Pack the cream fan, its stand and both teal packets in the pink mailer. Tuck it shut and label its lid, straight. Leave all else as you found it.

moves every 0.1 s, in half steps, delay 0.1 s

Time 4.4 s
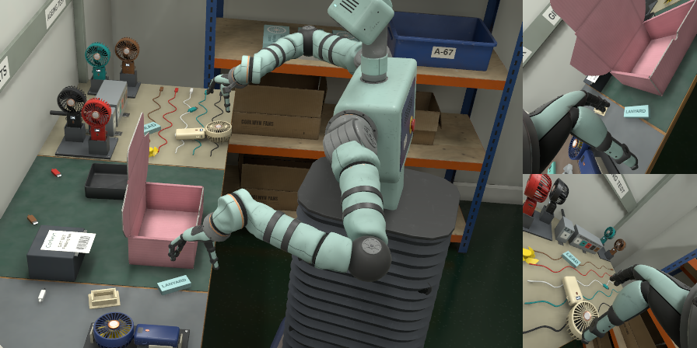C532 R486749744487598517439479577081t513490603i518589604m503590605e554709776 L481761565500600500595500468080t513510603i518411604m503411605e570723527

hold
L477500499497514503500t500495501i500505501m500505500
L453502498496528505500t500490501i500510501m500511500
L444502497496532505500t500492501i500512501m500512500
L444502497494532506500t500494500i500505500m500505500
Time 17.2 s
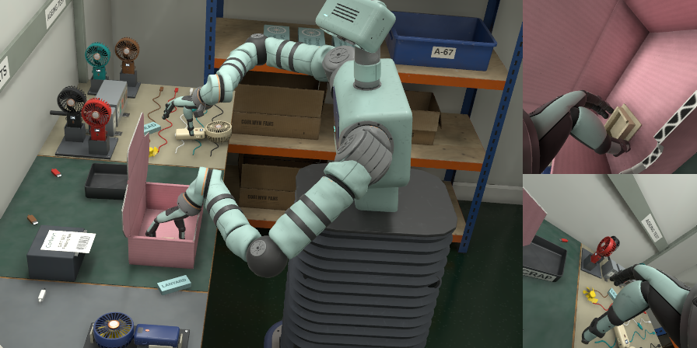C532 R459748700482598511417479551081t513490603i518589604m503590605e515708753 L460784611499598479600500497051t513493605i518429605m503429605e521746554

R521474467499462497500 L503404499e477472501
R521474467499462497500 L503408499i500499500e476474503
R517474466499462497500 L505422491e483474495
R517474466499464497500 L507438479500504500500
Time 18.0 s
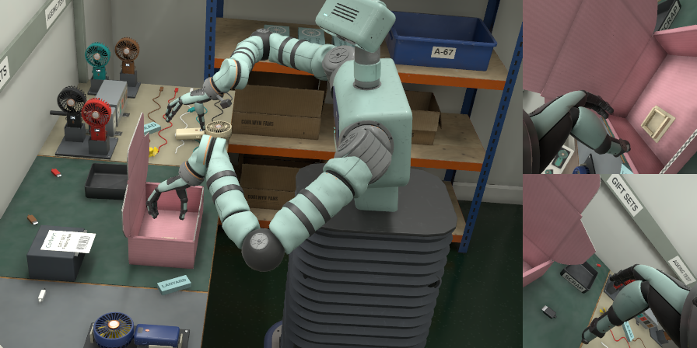C532 R466739686483599502401483501081t513490603i518589604m503590605e518706757 L463759602498598482598499482052t513493605i518429605m503429605e523736540

R517474467499464497500 L517504438506534495500
R517474467499464497500 L516504444506534495500
R515476471499466497500 L513506454506534495500
R514480475499472497500 L510506461508532496500
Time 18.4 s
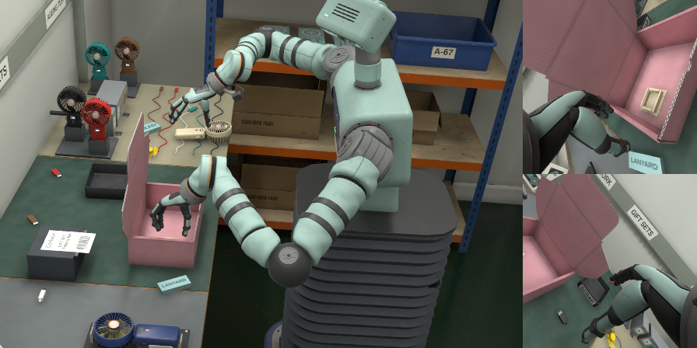C532 R470734678485599497405485474081t513490603i518589604m503590605e519704757 L466761589497599487590497457052t513493605i518429605m503429605e536733528

R510486482499480497500 L507506471506532495500e529500482
R507490490498488499500 L505506477505534497500
R503494497500494500500 L506508481505534497500
L506508481506534495500
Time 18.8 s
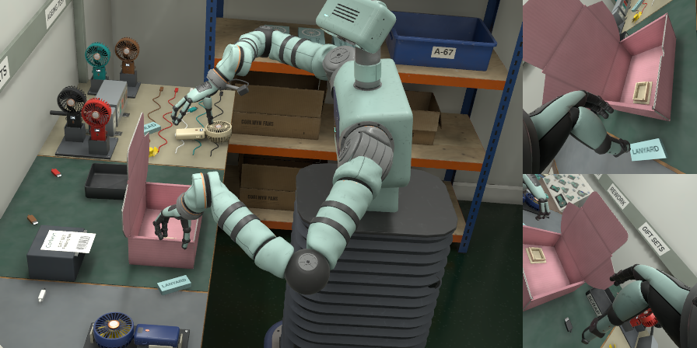C532 R471732675487599494409486461081t513490603i518589604m503590605e518704757 L467763583497600493576498435052t513493605i518429605m503429605e542732525

L506510481506534495500
L506512481505532497500
L505512483505530497500
L507510485505526497500
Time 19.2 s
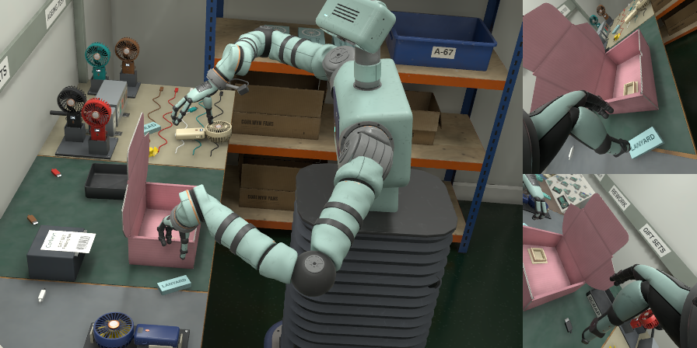C532 R471732674487599495409486461081t513490603i518589604m503590605e518704757 L468766578499600498558499419052t513493605i518429605m503429605e543732524

L506508489503518499500
L504504493501510498500
hold
L502498501500502500500
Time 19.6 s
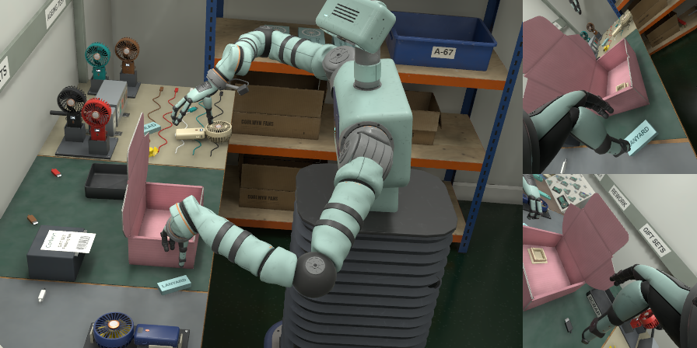C532 R471732674487599495409486461081t513490603i518589604m503590605e518704757 L469768576500600500548500412052t513493605i518429605m503429605e543733524

hold
L502496501
L502502501
L503532499
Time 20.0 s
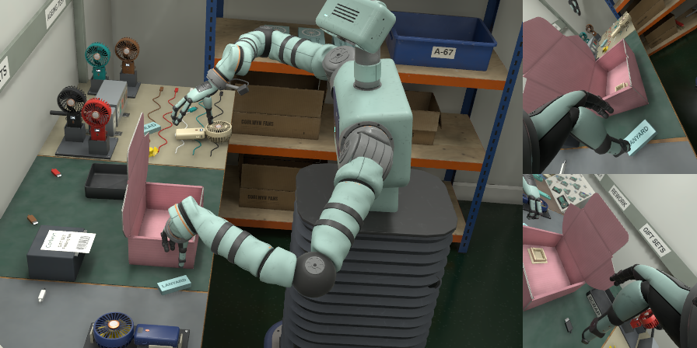C532 R471732675487599495409486461081t513490603i518589604m503590605e518704757 L469768576500600500547500412052t513493605i518429605m503429605e543733524

L501564498
L501570498
L501560498
L502550501e506534521
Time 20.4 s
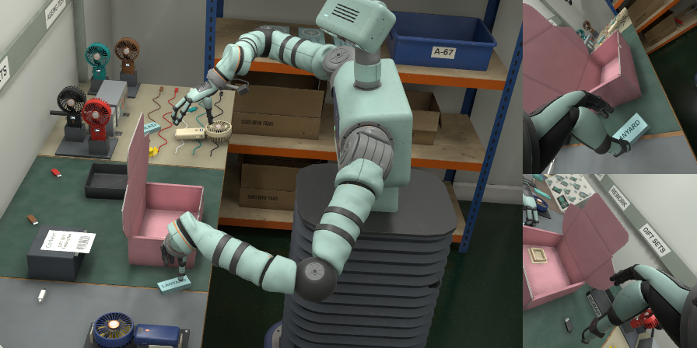C532 R471732674487599495409486461081t513490603i518589604m503590605e518704757 L469782576500600500547500412052t513493605i518429605m503429605e545741528

L503544503
L502524501
L502504501
L502498501
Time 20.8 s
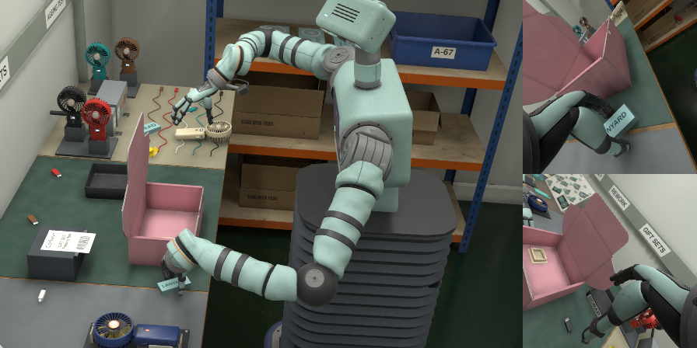C532 R471732675487599495409486461081t513490603i518589604m503590605e518704757 L469789576500600500547500412052t513493605i518429605m503429605e546745530

Lt500498500i500503500m500503500
Lt500492500i500508500m500509500
Lt500488500i500512500m500512500
Lt500489500i500512500m500512500
Lt500489500i500511500
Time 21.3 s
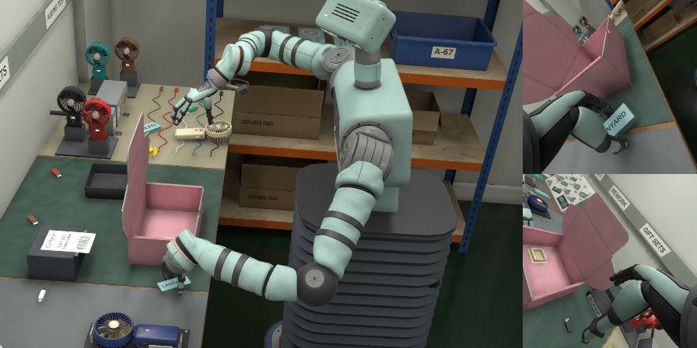C532 R471732675487599495409486461081t513490603i518589604m503590605e518704757 L469789576500600500547500412034t513485605i518438605m503438606e546745530

Lt500497500i500505500m500506500
Lt500497499i499502499m500501499
Lt500493498i499504498m500502498
Lt501488497i499505498m500502498
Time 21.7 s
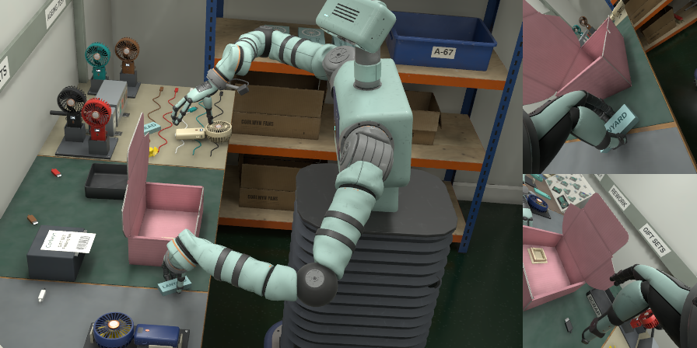C532 R471732675487599495409486461081t513490603i518589604m503590605e518704757 L469789576500600500547500412028t513483605i518442605m503442605e546745530

hold
Lt501489498i500507499m500505499
hold
hold
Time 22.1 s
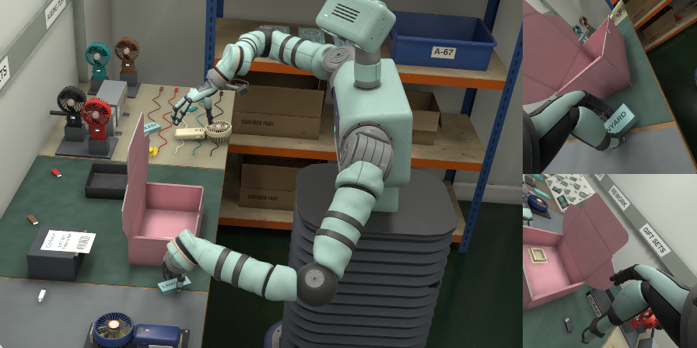C532 R471732675487599495409486461081t513490603i518589604m503590605e518704757 L469789576500600500547500412027t513481604i517441605m503442605e546745530

hold
hold
L501496503
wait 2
L502496501
hold
L502490501
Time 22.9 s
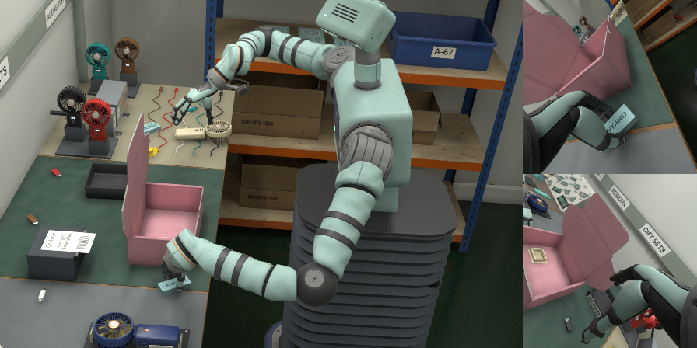C532 R471732675487599495409486461081t513490603i518589604m503590605e518704757 L469789576500600500547500412027t513482604i518442605m503442605e546745530

L502460501
L502428501
L501416503
L501420504500502500500
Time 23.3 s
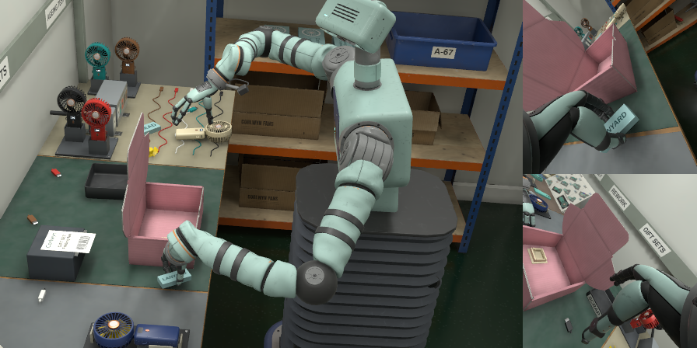C532 R471732675487599495409486461081t513490603i518589604m503590605e518704757 L469777576500600500547500412027t513482604i518442605m503442605e545738526

L499432510
L499444516500498500500
L497456522500486500500
L496466526500474500500
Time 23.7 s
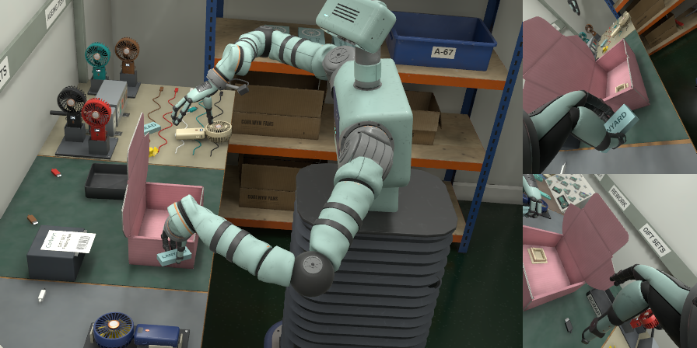C532 R471732675487599495409486461081t513490603i518589604m503590605e518704757 L468765578500600500549500413027t513482604i518442605m503442605e541731524

L495474530502468501500e490500505
L494480534502466501500t500489498i500507498
L495486536500466500500
L494488538500466500500
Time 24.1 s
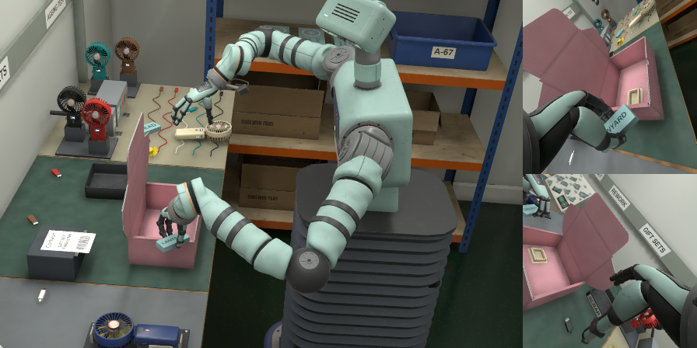C532 R471732675487599495409486461081t513490603i518589604m503590605e518704757 L466761585500600500568500427027t513482605i518442605m503442605e539731526

L494490540500466500500
L493494542500464500500
L493496542500464500500
L493496542500466500500
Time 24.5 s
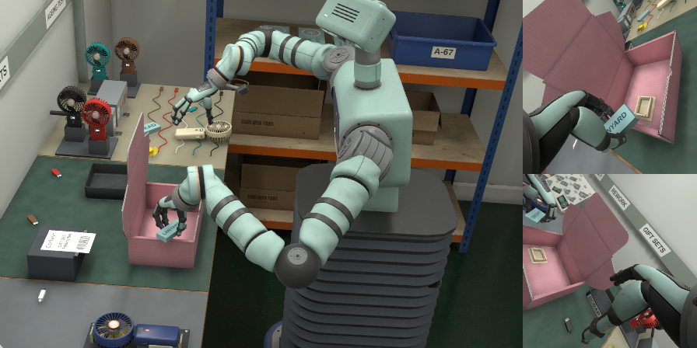C532 R471732675487599495409486461081t513490603i518589604m503590605e518704757 L464760595500600499587499450027t512482605i518442605m503442605e532732530

L493496542502466501500
L494496540502464501500
L494494540500464500500
L492494539499466502500
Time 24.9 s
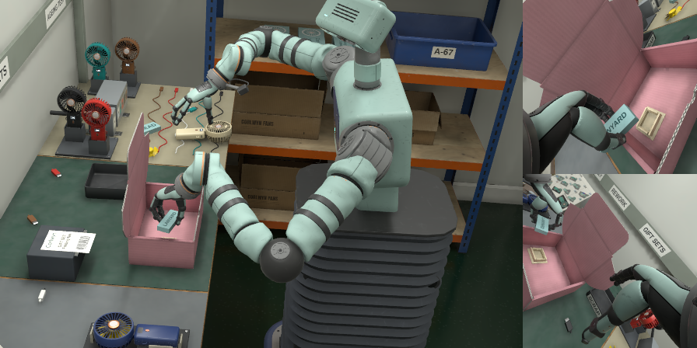C532 R471732675487599495409486461081t513490603i518589604m503590605e518704757 L462760603501600500596500472027t512482605i518442605m503442605e524734537

L492494537499470502500
L496494532500474500500
L497496522500482500500
L498498512500488500500
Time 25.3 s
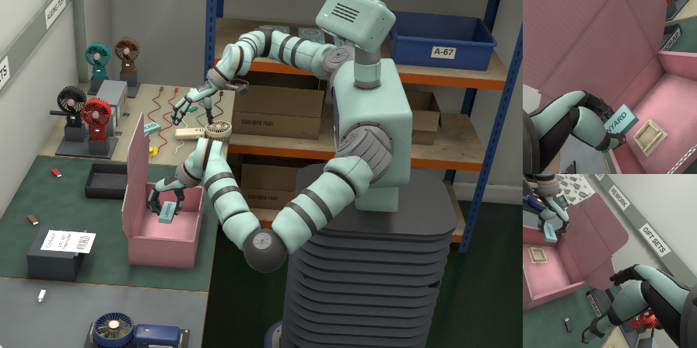C532 R471732675487599495409486461081t513490603i518589604m503590605e518704757 L460759610500600500600500494027t512482605i518442605m503442605e518735545

hold
L504496501
hold
hold
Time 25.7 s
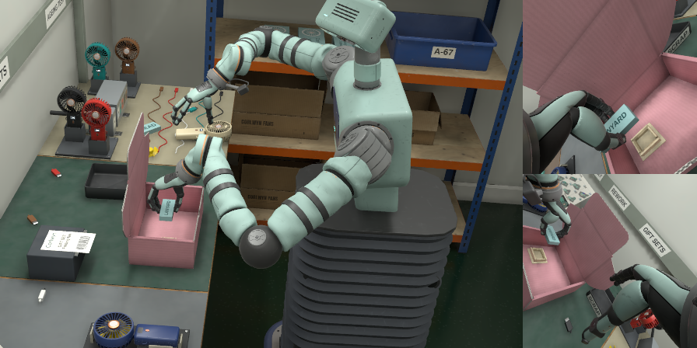C532 R471732675487599495409486461081t513490603i518589604m503590605e518704757 L460759611500600500600500497027t512482605i518442605m503442605e517735546

L503528499
L503558499
L502566501
L504564501
